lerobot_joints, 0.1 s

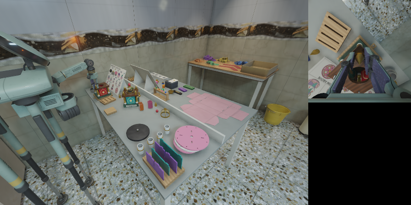R joints -104 106 76 92 73 103 143, 519 423 149, 0 0 -100, -71 70 0, 23. Torso joints 574. Base. Camera 265 -942 663, 51 70 -51, 79 -61 -4
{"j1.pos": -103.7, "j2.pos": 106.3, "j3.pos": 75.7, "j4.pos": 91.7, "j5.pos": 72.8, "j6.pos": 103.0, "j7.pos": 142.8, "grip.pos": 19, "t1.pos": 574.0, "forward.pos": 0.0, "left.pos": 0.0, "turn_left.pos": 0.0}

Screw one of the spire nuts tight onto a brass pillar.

{"j1.pos": -103.5, "j2.pos": 104.8, "j3.pos": 74.4, "j4.pos": 92.0, "j5.pos": 74.0, "j6.pos": 104.3, "j7.pos": 158.6, "grip.pos": 11, "t1.pos": 573.9, "forward.pos": 0.0, "left.pos": -0.1, "turn_left.pos": 0.0}
